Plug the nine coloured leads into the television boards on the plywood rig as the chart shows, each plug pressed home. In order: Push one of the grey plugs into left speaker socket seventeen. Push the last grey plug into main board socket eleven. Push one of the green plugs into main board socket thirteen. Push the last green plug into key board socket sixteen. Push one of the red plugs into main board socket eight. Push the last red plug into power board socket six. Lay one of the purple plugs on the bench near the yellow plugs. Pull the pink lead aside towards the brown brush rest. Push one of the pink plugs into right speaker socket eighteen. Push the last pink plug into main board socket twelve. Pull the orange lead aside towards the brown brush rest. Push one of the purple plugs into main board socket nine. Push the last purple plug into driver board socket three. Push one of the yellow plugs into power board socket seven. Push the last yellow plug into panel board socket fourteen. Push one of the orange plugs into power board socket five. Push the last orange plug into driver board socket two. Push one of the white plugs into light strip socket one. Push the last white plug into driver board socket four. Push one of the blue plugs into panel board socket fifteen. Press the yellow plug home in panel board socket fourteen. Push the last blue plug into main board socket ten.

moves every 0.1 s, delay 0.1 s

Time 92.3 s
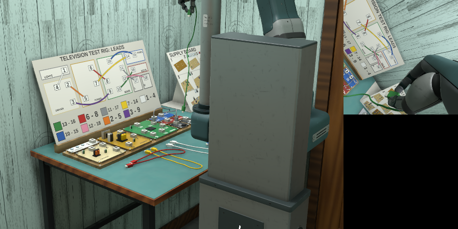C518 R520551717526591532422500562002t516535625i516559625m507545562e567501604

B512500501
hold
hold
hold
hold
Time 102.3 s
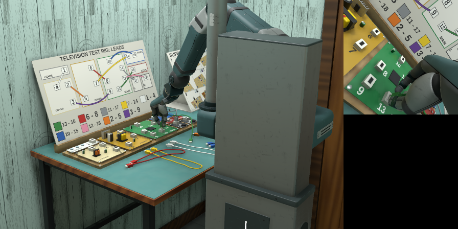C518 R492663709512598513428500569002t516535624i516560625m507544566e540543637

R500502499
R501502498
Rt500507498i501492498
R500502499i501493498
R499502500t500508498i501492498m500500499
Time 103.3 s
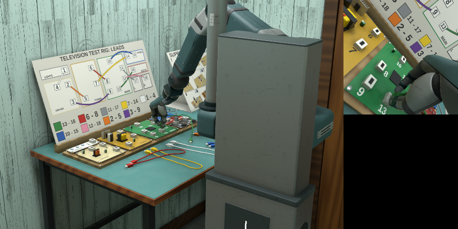C518 R491664709512598513428499569001t515536624i516560626m507545564e540544637

R500502500
Rm500500499
hold
hold
R499502500498502501500t501513496i502486495
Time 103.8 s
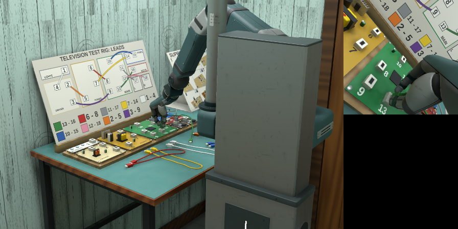C518 R491664709512598513428499569001t515536624i516560626m507545563e540544637

R499502500498504502500
R500502500500500500500t502514496
R502502499502497498500
R502503499501500501500
R501503500499505504500
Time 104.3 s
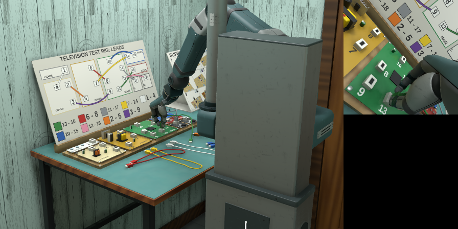C518 R491664709511599513428499570001t515536625i516559626m507545562e540544637

R501504501500503503500
R500504502503499500500
R501505500504496499500
R502505498504496499500
R502505499502500501500
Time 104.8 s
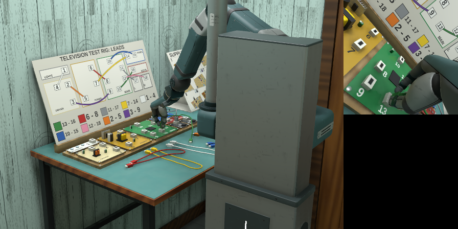C518 R491664709509598518428494569001t515536625i516559626m507545562e540544637

R501506501500503503500
R501505501499503503500
R501505501
hold
R500505501500500500500
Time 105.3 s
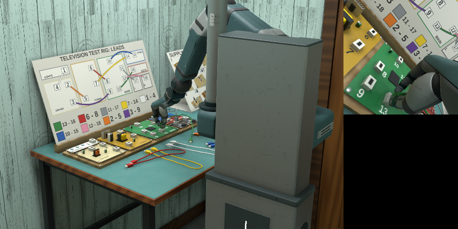C518 R491664709506598517430492571001t515536625i516559625m507545562e540544638

Rt502516494i503484494
R499506500502498499500t502518494i503483494
R498506499503496498500t502518493
R500507500501499499500
R502507501498503501500i503482493
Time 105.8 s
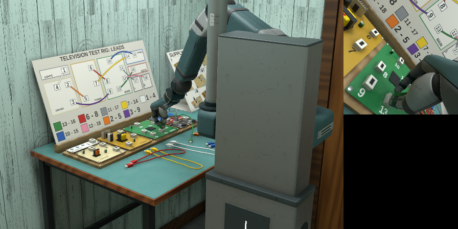C518 R491665709507598520428491569001t515536624i516559626m507545562e540544638

R503507501499501500500
R503508500501498499500
R501508500500499500500
R500509500498502501500
R500509501499501500500
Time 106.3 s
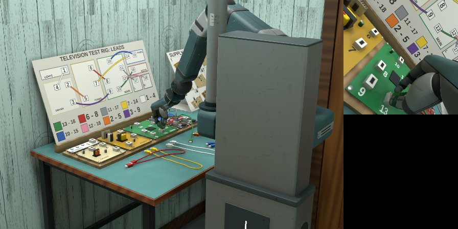C518 R491665709506598519430491570001t515536624i516559625m507545562e540545638

R500509501500499499500
hold
R501508500
hold
R501506500
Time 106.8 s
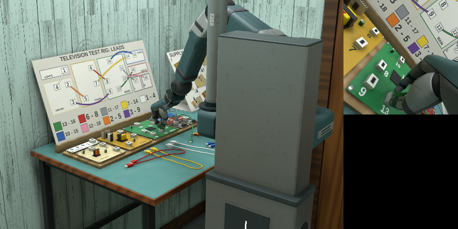C518 R491666709506598520429491570001t514536624i516559625m507545562e540545638

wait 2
R500504500t502517495i502485495
R500503500t502515495i502486495
R500503500t502514496i502487496
hold
Rt502513496i502488496
R500503500
hold
Rt502509497i501492497m500500502
Rt501501499i500499499m499498507
Rt501496500i499504500m499499507
Rt501495500i499504500m499499510
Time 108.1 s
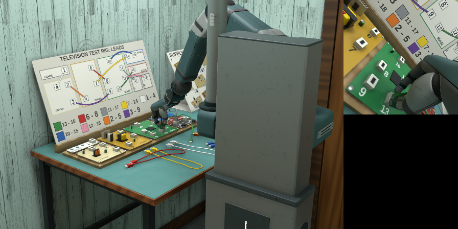C518 R491666709507598519429491570002t514534624i516560625m506544566e540545638

Rt501495500i499504500m500500508
Ri500502500m500500508
Rt500499500
R500501499i500499500m500501504
R497496495500499500500t500501500
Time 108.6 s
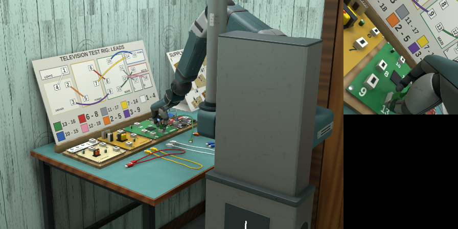C518 R491666709507598519429491570009t515529624i515564625m506543576e540545638

R493489490500498500500
R491479489499498499500
R492470491498498498500m500500499
R494462494495498497500m500500498
R496460496494499496500
